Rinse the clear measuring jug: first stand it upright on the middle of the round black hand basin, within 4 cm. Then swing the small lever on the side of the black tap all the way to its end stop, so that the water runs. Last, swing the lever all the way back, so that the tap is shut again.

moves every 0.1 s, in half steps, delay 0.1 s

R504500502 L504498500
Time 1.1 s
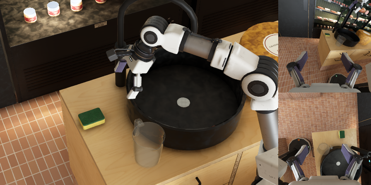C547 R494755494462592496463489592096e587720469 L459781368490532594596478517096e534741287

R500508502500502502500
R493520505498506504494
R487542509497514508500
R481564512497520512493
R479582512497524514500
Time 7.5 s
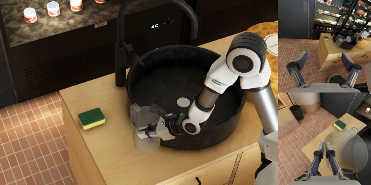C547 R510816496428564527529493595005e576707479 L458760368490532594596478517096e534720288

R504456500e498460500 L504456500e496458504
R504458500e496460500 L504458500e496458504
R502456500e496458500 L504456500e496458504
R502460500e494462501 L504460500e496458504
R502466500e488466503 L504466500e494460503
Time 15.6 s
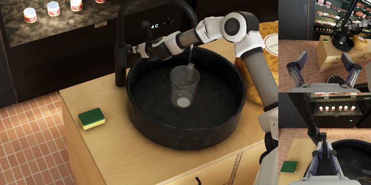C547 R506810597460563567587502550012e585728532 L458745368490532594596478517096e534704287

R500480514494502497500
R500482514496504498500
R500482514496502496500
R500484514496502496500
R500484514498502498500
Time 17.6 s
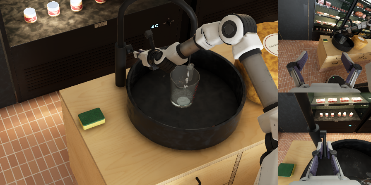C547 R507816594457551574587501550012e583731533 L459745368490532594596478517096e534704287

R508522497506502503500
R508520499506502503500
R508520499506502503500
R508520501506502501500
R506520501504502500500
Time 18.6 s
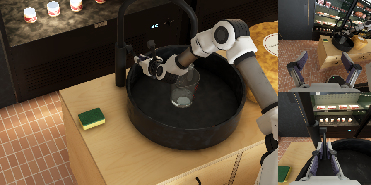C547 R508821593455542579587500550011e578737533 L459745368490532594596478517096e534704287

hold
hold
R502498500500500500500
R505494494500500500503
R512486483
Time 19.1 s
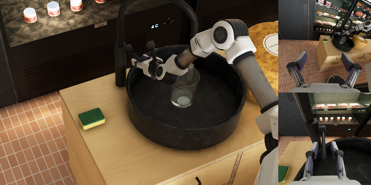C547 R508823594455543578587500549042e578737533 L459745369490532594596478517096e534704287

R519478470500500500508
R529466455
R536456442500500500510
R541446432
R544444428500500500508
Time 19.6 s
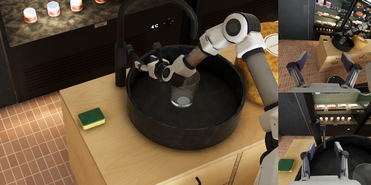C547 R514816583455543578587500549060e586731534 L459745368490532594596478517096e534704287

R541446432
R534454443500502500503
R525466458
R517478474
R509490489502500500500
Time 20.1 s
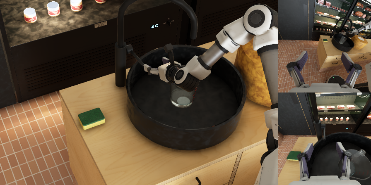C547 R522805568456544578587500549069e600724534 L459745368490532594596478517096e534704287

hold
hold
hold
hold
hold
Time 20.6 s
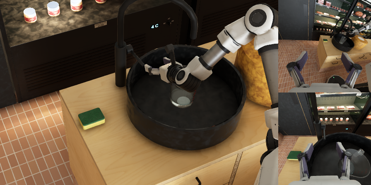C547 R523804567456543579587500549069e601723534 L459745368490532594596478517096e534704287

hold
hold
hold
hold
hold
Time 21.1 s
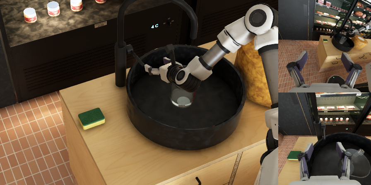C547 R523804567456543579587500549069e601723534 L459745368490532594596478517096e534704287

hold
hold
hold
hold
hold
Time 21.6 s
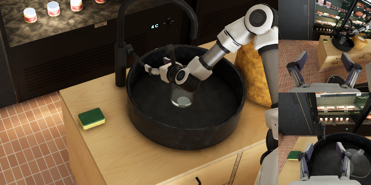C547 R523804567456543579587500549069e601723534 L459745368490532594596478517096e534704287

done
